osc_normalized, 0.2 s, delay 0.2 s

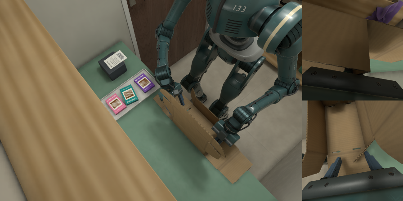R 429 62 43, 9 54 -83, 99 1 12, 70. L 434 315 36, 65 -1 -76, 2 100 0, 2. Base. Camera 731 394 1060, -20 -40 -90, -77 63 -10

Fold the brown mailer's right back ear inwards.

[0.006, 0.122, 0.005, -0.168, -0.001, -0.004, -0.53, 0.000, 0.000, 0.000, 0.000, 0.000, 0.000, 1.00, 0.000, 0.000, 0.000]
